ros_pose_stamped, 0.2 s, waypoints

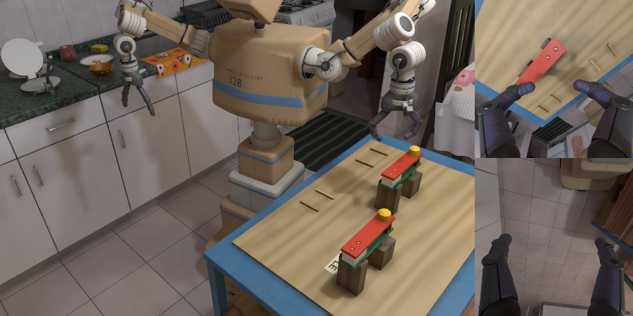R 370 -311 1016, 0 0 -100, 0 100 0, 126, tips 0 -74 146, 0 74 147. L 184 547 1044, 0 1 -100, 57 -82 -1, 55, tips 0 37 136, 0 -35 136. Base. Camera 1193 785 1630, -66 -52 -55, -59 81 -6
right_pose: {position: {x: 0.3705, y: -0.3114, z: 1.0164}, orientation: {x: 0.000, y: -1.000, z: 0.000, w: 0.001}}
right_gripper: {position: 0.1261}
right_thumb: {thumb_x: 0.0000, thumb_y: -0.0744, thumb_z: 0.1461}
right_index: {index_x: 0.0000, index_y: 0.0736, index_z: 0.1467}
left_pose: {position: {x: 0.1842, y: 0.5470, z: 1.0441}, orientation: {x: -0.954, y: -0.298, z: 0.000, w: 0.003}}
left_gripper: {position: 0.0553}
left_thumb: {thumb_x: 0.0000, thumb_y: 0.0366, thumb_z: 0.1356}
left_index: {index_x: 0.0000, index_y: -0.0353, index_z: 0.1356}
base: {forward: 0.0000, left: 0.0000, turn_left: 0.000}

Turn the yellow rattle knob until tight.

finished: true
